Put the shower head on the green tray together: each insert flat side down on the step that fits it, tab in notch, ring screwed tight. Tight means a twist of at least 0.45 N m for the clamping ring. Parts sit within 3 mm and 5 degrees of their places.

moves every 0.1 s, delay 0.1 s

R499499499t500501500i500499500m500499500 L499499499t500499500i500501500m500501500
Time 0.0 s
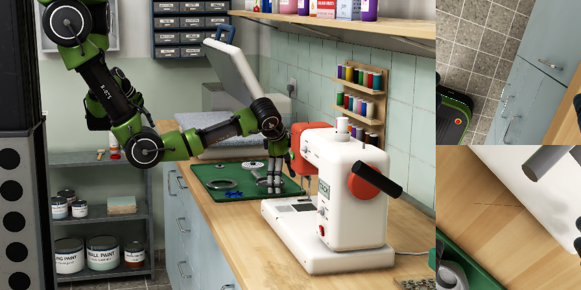C514 R546630688514599504456510411126t500425646i512574647m488574647e448595652 L409631885504599513589490544126t500575645i512426647m488426647e394600787

R496499502499499499500t500509500i500491500m500491500 L500499495501501500500t500491500i500509500m500509500
R490498507498496496500t500512500i500488500m500488500 L502499488501503501500t500488500i500512500m500512500
R485498511498494494500t500511500i500489500m500489500 L507499476502506503500t500489500i500511500m500511500
R482498513497492493500t500510499i500490499m500490499 L511498464503509505500t500489500i500511500m500511500
R481498514497492493500t500511500i500489500m500489500 L518497452504513507500t500489500i500511500m500511500
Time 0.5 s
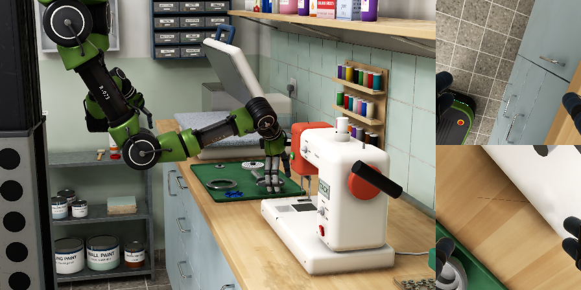C514 R543630691518598503461510409103t500439646i512559647m488559647e444597653 L410631880502599515591492540104t500561646i512440647m488440647e394601782

R480497514497491493500t500511500i500489500m500489500 L524496442503517509500t500489500i500511500m500511500
R480497514498491493500t500512500i500488500m500488500 L529496436502520511500t500489500i500511500m500511500
R480497515498490493500t500511500i500489500m500489500 L531495433500521512500t500489500i500511500m500511500
R480497515498490493500t500511500i500489500m500489500 L533495432499522512500t500489500i500511500m500511500
R480497515498489493500t500511500i500488500m500488500 L533495432497523512500t500489500i500511500m500511500
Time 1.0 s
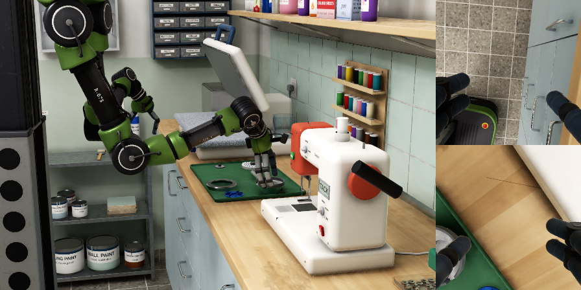C514 R536629697527596502473510404069t500456646i512542647m488542647e436600653 L422629856492598518599505515070t500544646i512457647m488457647e397605764

R480496515498489493500t500512500i500488500m500488500 L534495432497524512500t500489500i500512500m500512500
R480496515498488493500t500512500i500488500m500488500 L533495432496524512500t500497499i500503499m500503499
R480496515498488493500t500512500i500488500m500488500 L533495432496524512500t500487497i500510498m500510498
R480497514499488494500t500513500i500487500m500487500 L532495432497524512500t500497500i500502500m500502500
R481497514499487494500t500513500i500487500m500487500 L532495431497525511500t500488498i500509499m500509499
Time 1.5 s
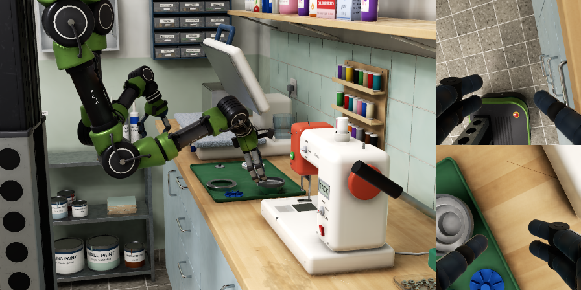C514 R528628703536593505489509401032t500475646i512524647m488524647e429602653 L435627831482597519596521483043t500530644i512470646m488470646e395606752

R482497514499487494500t500504499i500497499m500497499 L531496430498526510500t500501501i500499501m500499501
R483497514499487494500t500513496i500490497m500490497 L529497430498528508500t500502501i500500501m500500501
R483497514500487495500t500504499i500497499m500497499 L528498429499529506500i500498501m500498501
R483497514500487495500t500512495i500490497m500490497 L526500429499530503500
R484496513500487495500t500498502i500499502m500499502 L525501428499531501500
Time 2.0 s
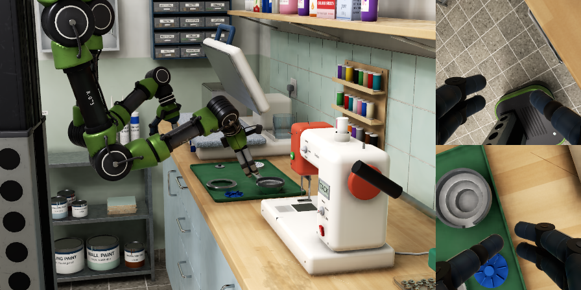C514 R522627709541590510507508401009t500488643i512514645m488514645e425603652 L447626804479594525580531450044t500531646i512470647m488470647e388605746

R484496513500486495500t500504499i500497499m500497499 L522502428498532498500
R484496512500486496500t500512495i500491496m500491496 L520504427498533495500
R484497512500486496500t500497502i500502501m500502501 L517505427496535492500
R485497512500486496500 L513507426495536489500
R485497512500486496500 L509507426493537486500
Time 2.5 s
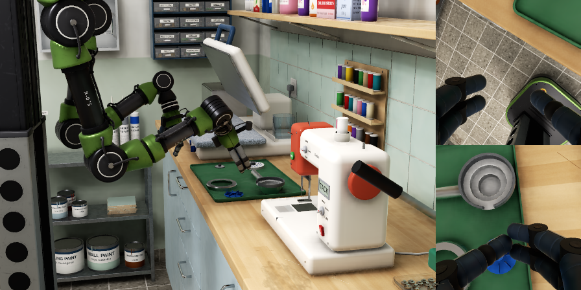C514 R516626714544588518526507404005t500489644i512511646m488511646e422604651 L456628777497596529552527419044t500531646i512470647m488470647e375603745

R485496512500486496500 L505507426492538484500
R485496512500487496500t500498500 L501505428490538481500
R485496512500487496500 L497503431489538479500
R485496512500487496500 L492501435488537477500
R485496512500486496500 L489499439487536476500
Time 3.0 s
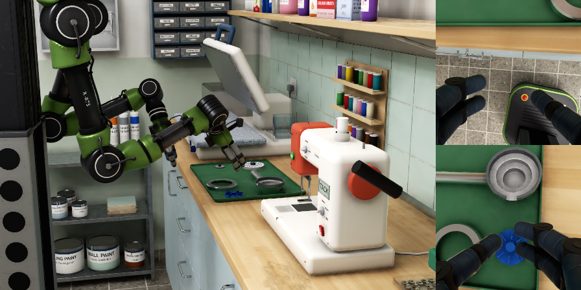C514 R511624719545585526543505410012t500485645i512514647m488514647e420604651 L458630749531594512510510401044t500531646i512470647m488470647e356597747

R485496512500486496500 L486498444487534474500
R485496512500486496500 L483496448488532472500
R484496513500486496500 L482495456489528472500
R484497513500486495500 L483494465491522475500
R487497511500489496500 L488495477493515481500
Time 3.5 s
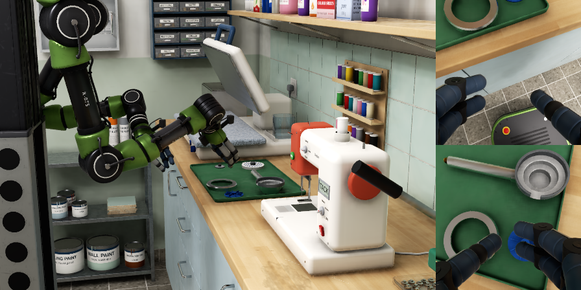C514 R505623724544583534559501420012t500485645i512514647m488514647e419604651 L453628729560577481470500405044t500531646i512470647m488470647e339587745

L493497487
R496499503 L497498494
hold
hold
L499500499
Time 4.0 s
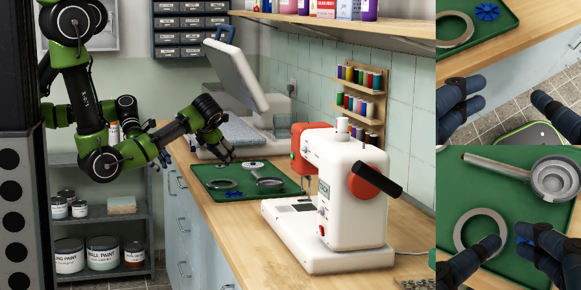C514 R503622726544582537564500423012t500485645i512514647m488514647e419604651 L452627726566571474463500407044t500531646i512470647m488470647e336585744

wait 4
R499499499 L499500499
hold
hold
hold
B500503500
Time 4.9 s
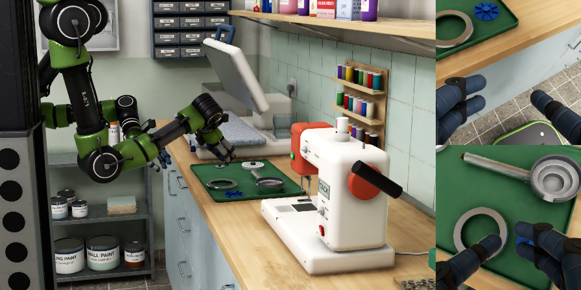C514 R503622725544582537564500423012t500485645i512514647m488514647e419604651 L451627726566571474463500407044t500531646i512470647m488470647e336585744

B500511500
B501522499
B502534499
B502544499
B502552499
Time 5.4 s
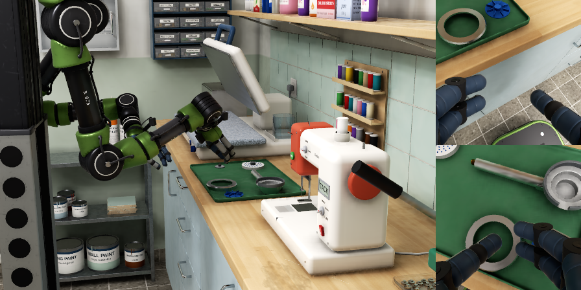C514 R502622738544582537564501423012t500485645i512514647m488514647e418604664 L451627738566571474463500407044t500531646i512470647m488470647e336585757

L499500503500501500500 B502557499
B502560499
B502562499
B502561499
B502559499
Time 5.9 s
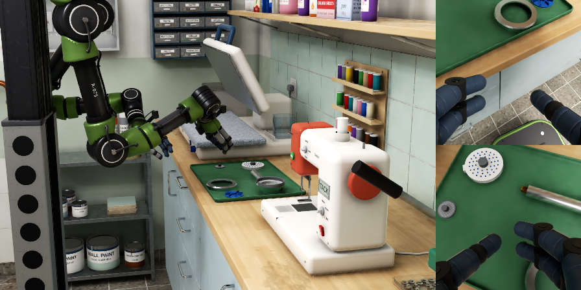C514 R501622767544582537564500423012t500485645i512514647m488514647e417604689 L449627767565571473462500408044t500531646i512470647m488470647e335585783

B502554499
B502547499
R499499498 B501538499
B501528500
B501516500
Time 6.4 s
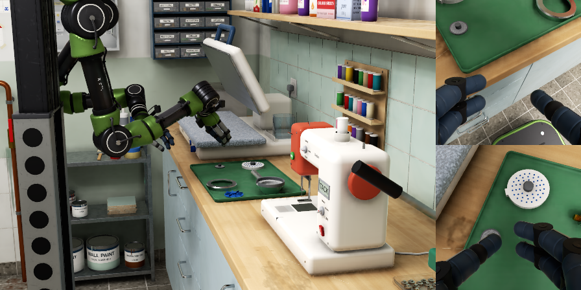C514 R500622794544582536563500423012t500485645i512514647m488514647e415604719 L448628794565571472461500408044t500531646i512470647m488470647e333585813

hold
hold
hold
hold
hold
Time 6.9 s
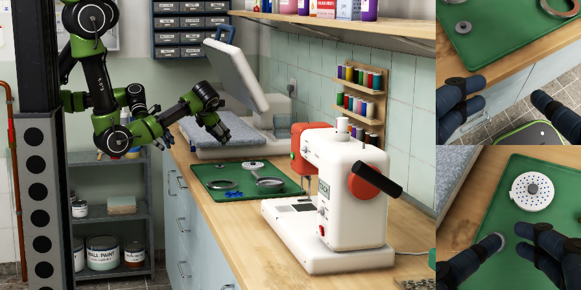C514 R500622793544582537563501423012t500485645i512514647m488514647e415604720 L448627794565571473461500408044t500531646i512470647m488470647e333585815

hold
hold
hold
hold
R499503500501504503500
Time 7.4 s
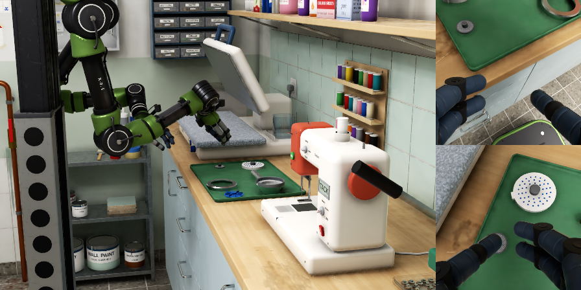C514 R500622794544582536563500423012t500485645i512514647m488514647e415604720 L448627795565571473461500408044t500531646i512470647m488470647e333585814

R499507503501509508500
R498511506502516514500
R498514508502524520500
R498516509501531524500
R499517510500536526500
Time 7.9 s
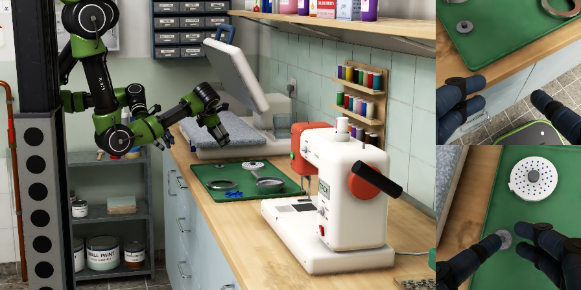C514 R499627796535589529543512411012t500485645i512514647m488514647e417604722 L448627795565571473461500408044t500531646i512470647m488470647e333585814

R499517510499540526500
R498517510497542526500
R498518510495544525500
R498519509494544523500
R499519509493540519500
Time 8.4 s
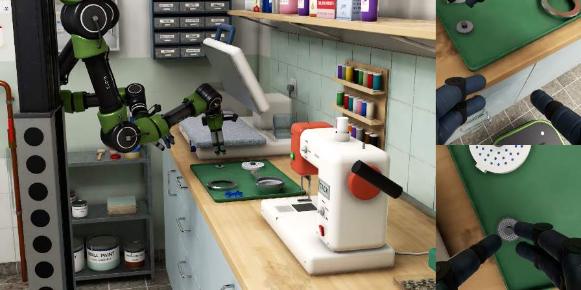C514 R498634799513599510485512402012t500485645i512514647m488514647e421602727 L448627795565571473461500408044t500531646i512470647m488470647e333585814

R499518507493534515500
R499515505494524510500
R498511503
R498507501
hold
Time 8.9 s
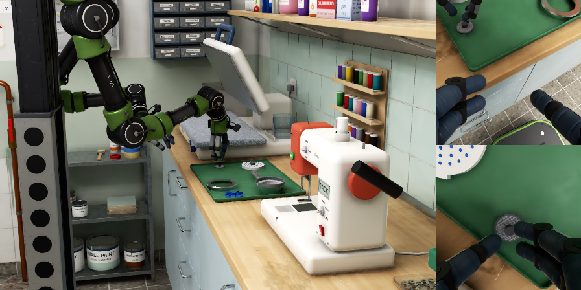C514 R498640801500600500454500411012t500485645i512514647m488514647e424601732 L448627795565571473461500408044t500531646i512470647m488470647e333585814

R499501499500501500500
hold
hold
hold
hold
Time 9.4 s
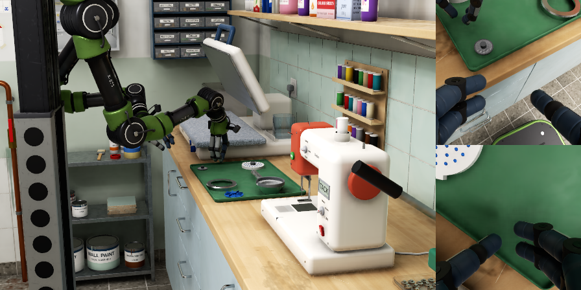C514 R498641801500600500453500412012t500485645i512514647m488514647e424601732 L448627795565571473461500408044t500531646i512470647m488470647e333585814

R493498497500495500500
R486497495500490500500
R477495491500480500500
R470494489500471500500
R465495487500465500500
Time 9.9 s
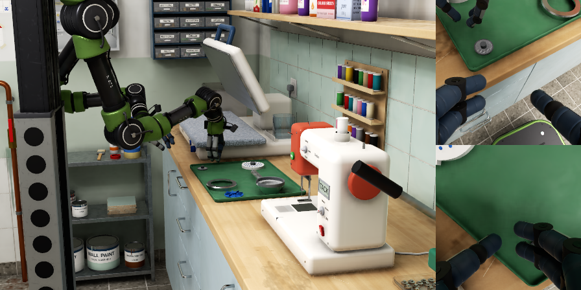C514 R493640799500600500469500405012t500485645i512514647m488514647e422602729 L448627795565571473461500408044t500531646i512470647m488470647e333585814

R465497487500464500500
R471499490500471500500
R480502493500481500500
R488503496500490500500
R493504497
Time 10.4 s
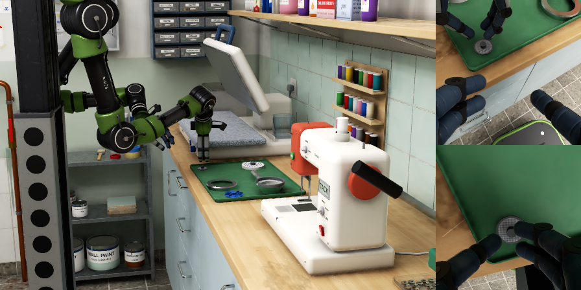C514 R483640795501600500503500400012t500485645i512514647m488514647e417603725 L448627795565571473461500408044t500531646i512470647m488470647e333585814

R496503498500498501500
R498502499
hold
hold
hold
R500501500
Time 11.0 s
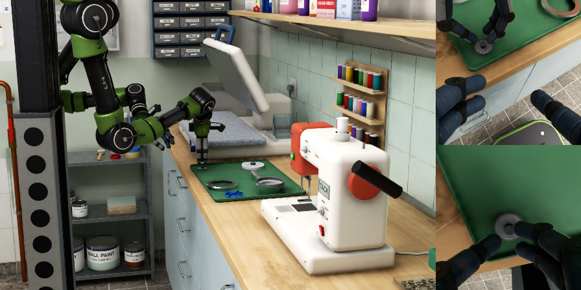C514 R482641795500600500505500400012t500485645i512514647m488514647e417604725 L448627795565571473461500408044t500531646i512470647m488470647e333585814

R500503500
R500506501
R500507500
R500507500
R500507500
R500507500
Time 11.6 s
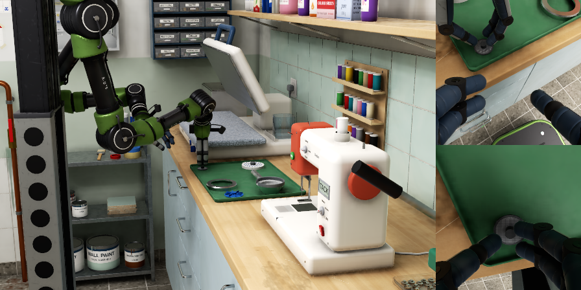C514 R482643795500600500505500400012t500485645i512514647m488514647e417604725 L448627795565571473461500408044t500531646i512470647m488470647e333585814

R499507500
R499507499
R499507499
R499506499
hold
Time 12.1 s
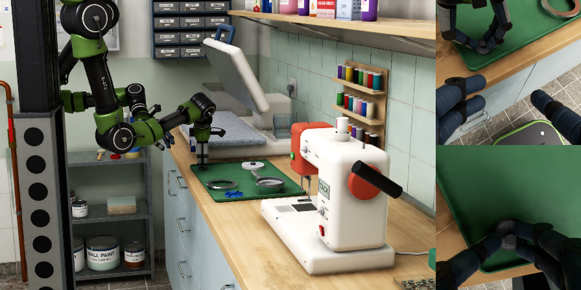C514 R482646795500600500505500400012t500485645i512514647m488514647e416604725 L448627795565571473461500408044t500531646i512470647m488470647e333585814

R499499499
hold
hold
R500500500
hold
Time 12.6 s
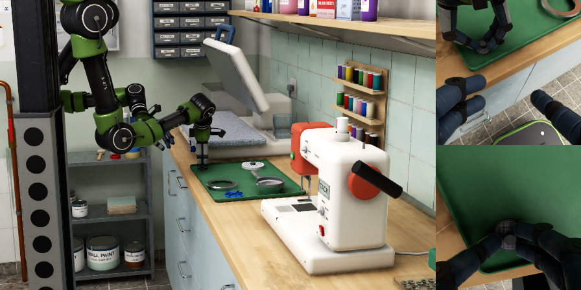C514 R482646795500600500505500400012t500485645i512514647m488514647e416604725 L448628795565571473461500408044t500531646i512470647m488470647e333585814

Rt500500501
Rt500504500i500495500m500495500
Rt500505500
Rt500505500i500495500m500495500
Rt500505500i500495500m500495500
Rt500499500i500495500m500499500
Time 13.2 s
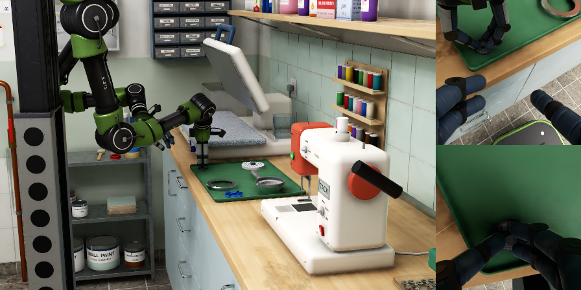C514 R482646795500600500505500400003t500489646i512509647m488510647e416604725 L448627795565571473461500408044t500531646i512470647m488470647e333585814

Rt500502499i500499499m500498499
hold
hold
hold
R499498500
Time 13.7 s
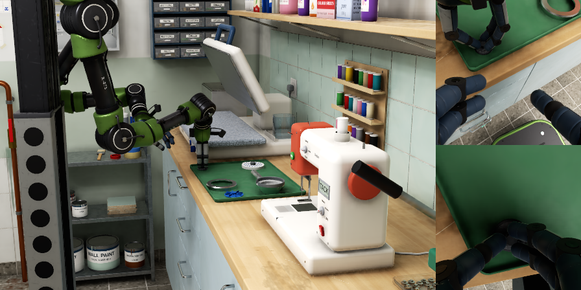C514 R482646795500600500505500400002t500490645i512508646m488509647e416604725 L448627795565571473461500408044t500531646i512470647m488470647e333585814

R499495499
R500493499
R501492498
R505491493
R510490486
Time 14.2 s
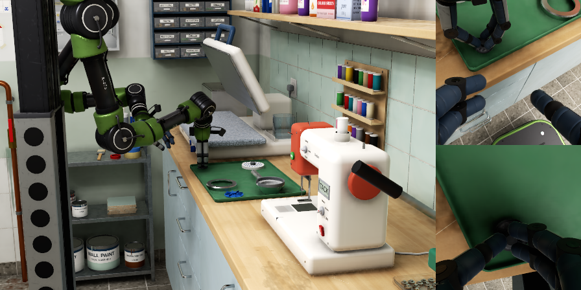C514 R482644795500600500505500400002t500490645i512508646m488509647e417604725 L448627795565571473461500408044t500531646i512470647m488470647e333585814

R521488473
R531487462
R538488453
R541489448
R542491446
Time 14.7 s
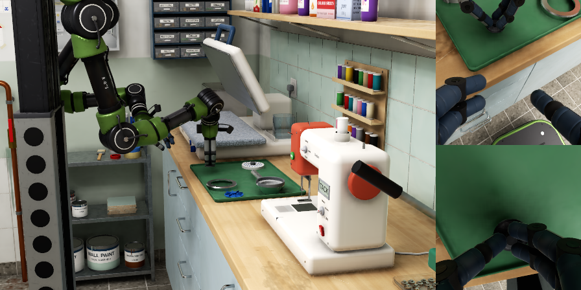C514 R491640785500600500505500400002t500490645i512508646m488509647e420603724 L448627795565571473461500408044t500531646i512470647m488470647e333585814

R542491446
R542492446
R543491446
R543492446
R543492445
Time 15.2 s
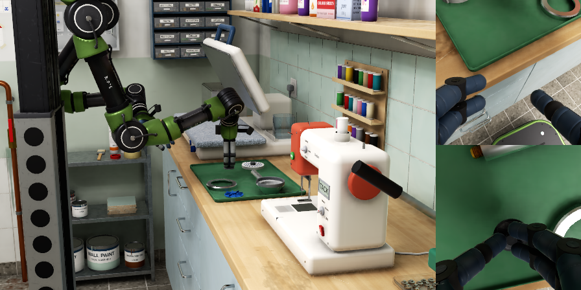C514 R509636763500600500505500400002t500490645i512508646m488509647e431600721 L448627795565571473461500408044t500531646i512470647m488470647e333585814

R543493445
R542493445
R542494446
R542494446
R541496448
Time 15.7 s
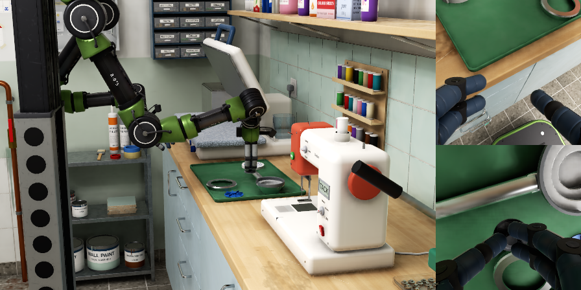C514 R527634742500600500505500400002t500490645i512508646m488509647e445595716 L448627795565571473461500408044t500531646i512470647m488470647e333585814

R538498451
R528500464
R517501477
R508502489
R503501495
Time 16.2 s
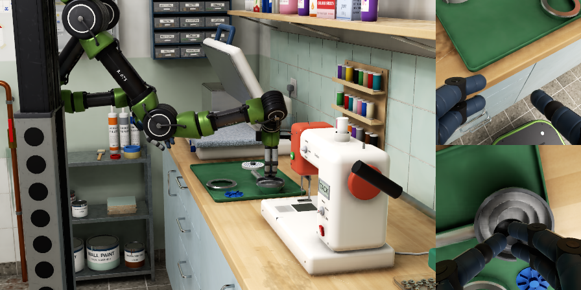C514 R539634727500600500505500400002t500490645i512508646m488509647e455589711 L449627795565571473461500408044t500531646i512470647m488470647e333585814

hold
R500500499500500499500
hold
hold
R499499500
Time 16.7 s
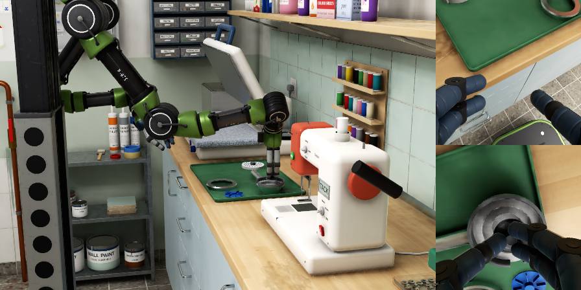C514 R540635726500600500505500400002t500490645i512508646m488509647e455589711 L448627795565571473461500408044t500531646i512470647m488470647e333585814

hold
hold
hold
R498499501
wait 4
R498501501
R498503502
R498505503
R497506503
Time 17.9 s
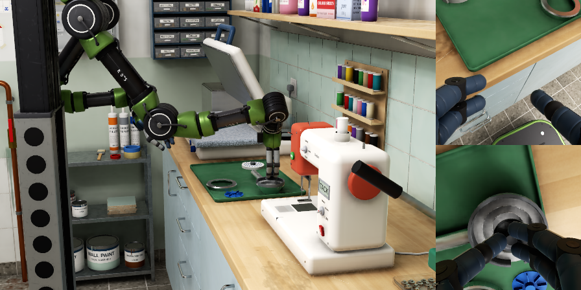C514 R540635727500600500505500400002t500490645i512508646m488509647e454589711 L448627795565571473461500408044t500531646i512470647m488470647e333585814

R497506503
R498507502
R499507501
R499507500
R499506500
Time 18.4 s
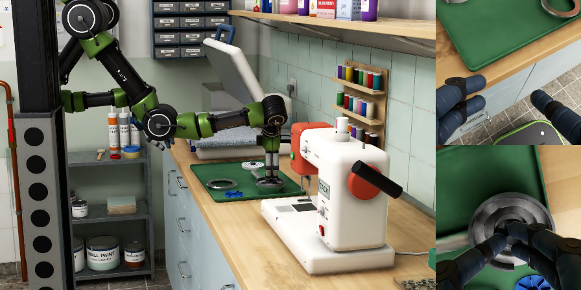C514 R539638727500600500505500400002t500490645i512508646m488509647e454590711 L448627795565571473461500408044t500531646i512470647m488470647e333585814

R499506500
R499506500500500500500
R499507500
R499507500
R499507500
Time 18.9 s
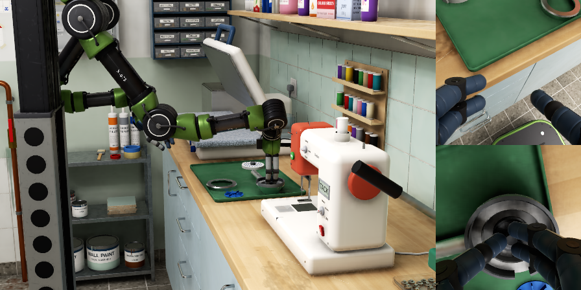C514 R539641727500600500505500400002t500490645i512508646m488509647e454590711 L448627795565571473461500408044t500531646i512470647m488470647e333585814

R499506500
R499506500
R499506500
R499507500
hold
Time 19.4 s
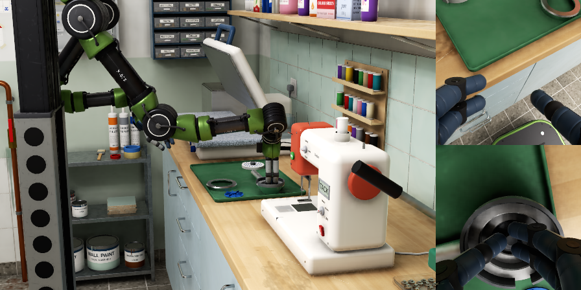C514 R539643727500600500505500400001t500490645i512508646m488509647e454590711 L448627795565571473461500408044t500531646i512470647m488470647e333585814

R499498500
hold
hold
hold
hold
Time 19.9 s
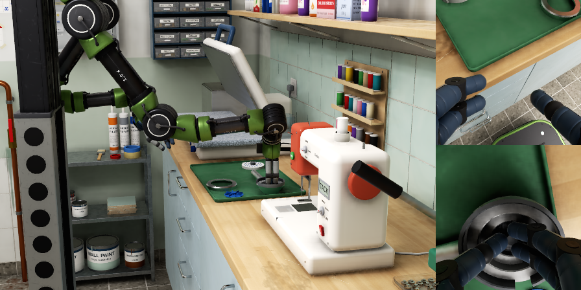C514 R539643727500600500505500400001t500490645i512508646m488509647e454590711 L449628795565571473461500408044t500531646i512470647m488470647e333585814

hold
Rt500500499m500499500
Rt500497500i500504501m500502500
R499497500t500494501i500507501m500506500
R499494500t500493501i500508501m500507500
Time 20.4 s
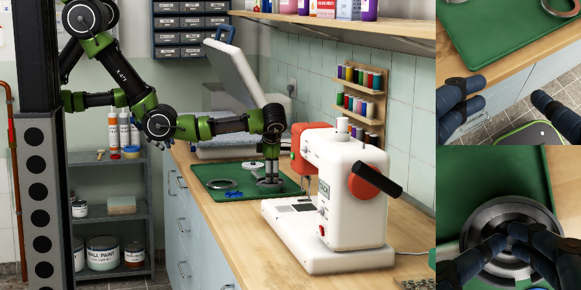C514 R539643727500600500505500400003t500489645i512509646m488510647e454590711 L448627795565571473461500408044t500531646i512470647m488470647e333585814

R499486500t500493501i500508501
R499480501t500494500i500506500
R499480500t500497500i500502500
R496485500500501500500t500500499
R489489497500503500500t500501500i500499500
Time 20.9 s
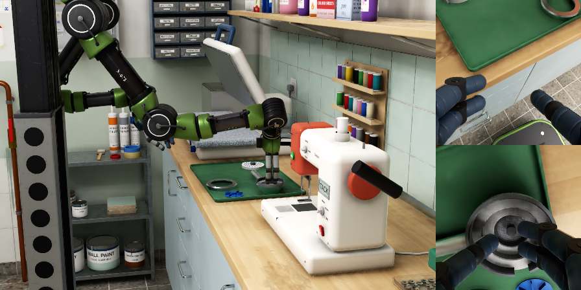C514 R539638727500600500505500400019t500481646i512518647m488516647e454590711 L448627795565571473461500408044t500531646i512470647m488470647e333585814

R479492494500505501500
R464495490500509500500
R452499486500514500500
R443503484500517500500
R441506483500518500500
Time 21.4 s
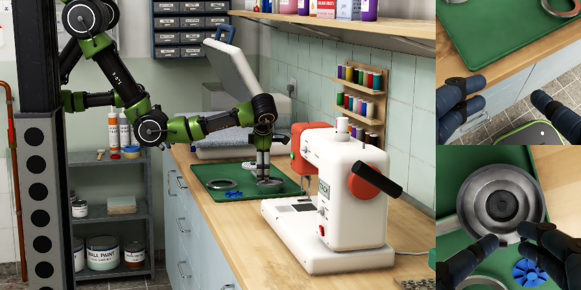C514 R528636724500600500494500400017t500482646i512517647m488517647e440597710 L448627795565571473461500408044t500531646i512470647m488470647e333585814

R447509485500515501500
R457511488500510501500
R472509492500506501500
R484507496
R492505498
